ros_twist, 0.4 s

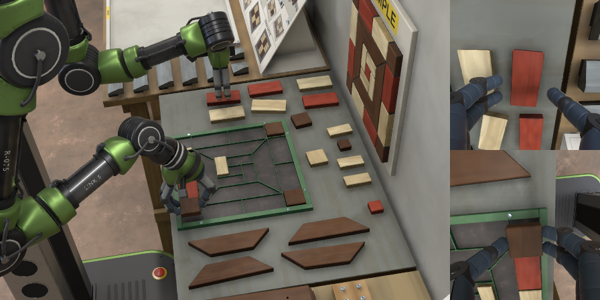R 291 -121 49, 0 0 -100, -100 0 0, 40, tips 0 -29 145, 12 28 146, -12 28 146. L 421 283 49, 1 0 -100, 8 100 0, 56, tips 0 37 145, 12 -36 147, -12 -36 147. Base. Camera 323 -1066 1107, 5 72 -69, 99 -14 -8

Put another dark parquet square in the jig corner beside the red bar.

right_twist: {linear: {x: 0.002, y: 0.003, z: -0.011}, angular: {x: 0.00, y: 0.00, z: -0.01}}
right_gripper: {position: 0.025}
right_thumb: {thumb_x: 0.000, thumb_y: 0.000, thumb_z: 0.000}
right_index: {index_x: 0.000, index_y: 0.000, index_z: 0.000}
right_middle: {middle_x: 0.000, middle_y: 0.000, middle_z: 0.000}
left_twist: {linear: {x: -0.001, y: 0.000, z: -0.031}, angular: {x: 0.00, y: 0.00, z: 0.00}}
left_gripper: {position: 0.056}
left_thumb: {thumb_x: 0.000, thumb_y: 0.000, thumb_z: 0.000}
left_index: {index_x: 0.000, index_y: 0.000, index_z: 0.000}
left_middle: {middle_x: 0.000, middle_y: 0.000, middle_z: 0.000}
cmd_vel: {linear: {x: 0.000, y: 0.000}, angular: {z: 0.000}}
